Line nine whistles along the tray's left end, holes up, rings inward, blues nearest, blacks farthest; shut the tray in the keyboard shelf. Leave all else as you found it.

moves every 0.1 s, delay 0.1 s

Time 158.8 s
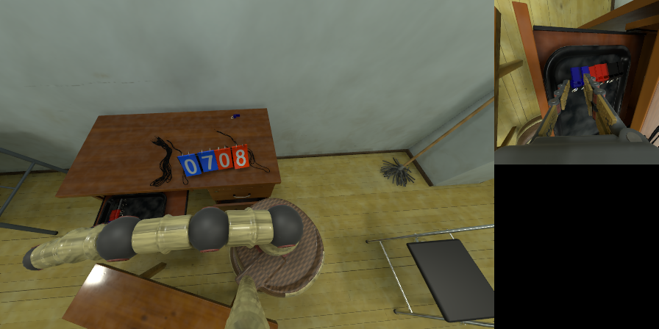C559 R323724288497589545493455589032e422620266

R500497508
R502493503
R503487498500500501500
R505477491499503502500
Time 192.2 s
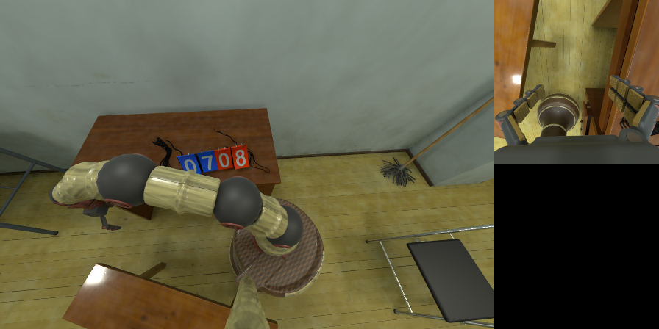C559 R351701302499600502487498599132e443579289

hold
hold
hold
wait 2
R501498499
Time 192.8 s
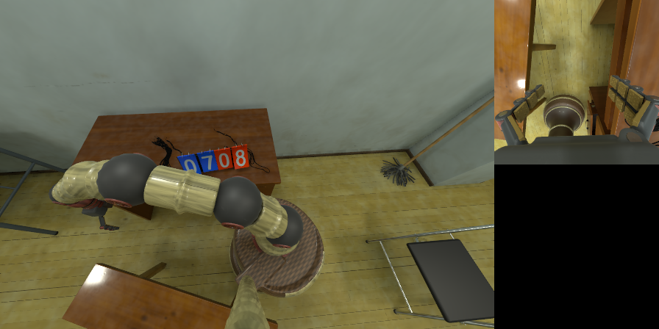C559 R351700302500600501492499600132e442579289

hold
hold
hold
hold
hold
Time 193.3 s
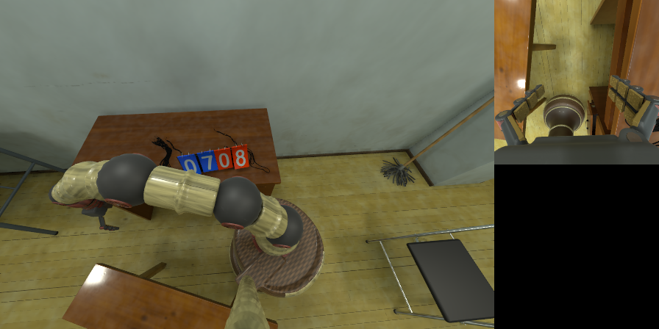C559 R351700302500600501492499600132e442579289

hold
hold
hold
hold
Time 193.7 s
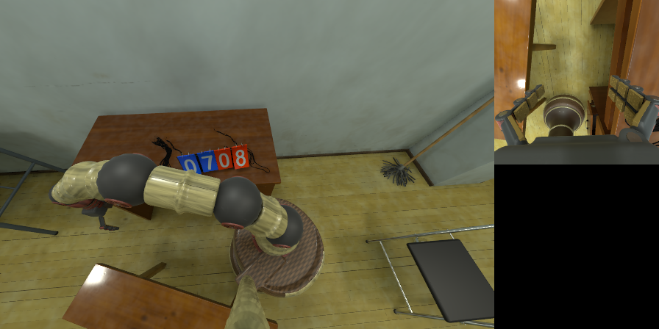C559 R351700302500600501492499600132e442579289

hold
hold
hold
hold
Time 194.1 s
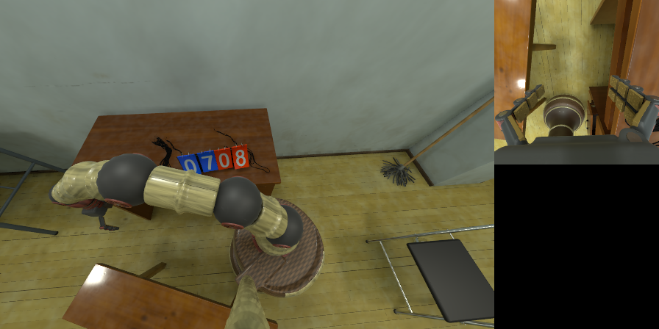C559 R351700302500600501492499600132e442579289

done
